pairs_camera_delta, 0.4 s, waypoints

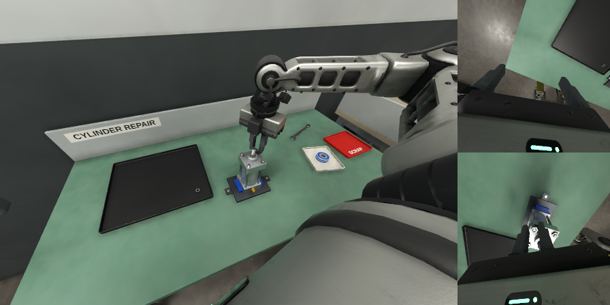R 86 -17 469, 0 71 71, 79 43 -43, 20. L -409 105 213, 0 71 71, 84 -38 39, 110. Base. Head -33 45. Camera 478, 0 -71 -71

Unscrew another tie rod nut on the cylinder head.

R: position x=+2 y=+2 z=-2 rotation rx=+0.0 ry=+32.3 rz=+32.2 | L: position x=+0 y=+0 z=+0 | head pan=+0.1 tilt=+0.0
